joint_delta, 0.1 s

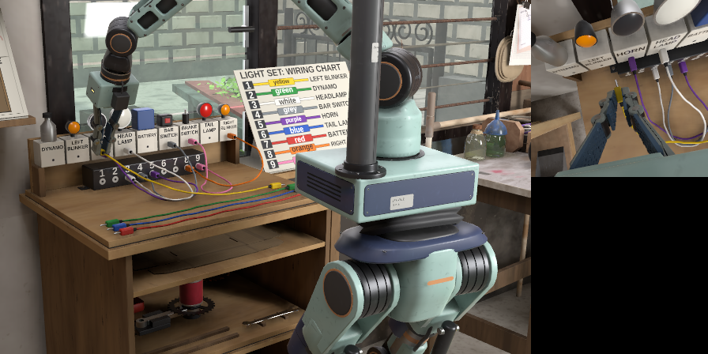R joints -40 42 8 86 -33 36 58, 545 421 140, 41 8 -91, 19 -98 0, 12. Torso joints 362. Camera -1146 883 530, 85 -45 -26, -46 -89 1

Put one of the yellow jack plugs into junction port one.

R483541470503483455537488
